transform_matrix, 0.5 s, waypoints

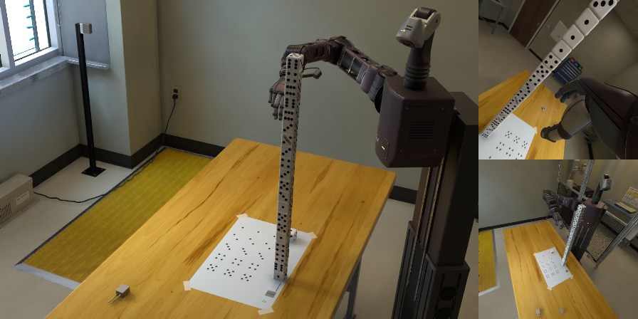R 390 -146 516, 13 23 -97, 46 85 26, 57, tips 13 4 104, 20 74 105, 5 74 105, -8 34 56, -18 32 50. Base. Camera 661 1537 1261, -7 -88 -47, -100 7 2
matrix: -0.881 0.457 0.125 0.390 0.474 0.851 0.226 -0.146 -0.003 0.258 -0.966 0.516; gripper: 0.057; thumb: 0.013 0.004 0.104; index: 0.020 0.074 0.105; middle: 0.005 0.074 0.105; ring: -0.008 0.034 0.056; little: -0.018 0.032 0.050
base: 0.000 0.000 0.000

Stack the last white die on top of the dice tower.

matrix: -0.878 0.462 0.128 0.360 0.479 0.847 0.231 -0.180 -0.002 0.264 -0.964 0.327; thumb: 0.013 0.005 0.104; index: 0.020 0.075 0.106
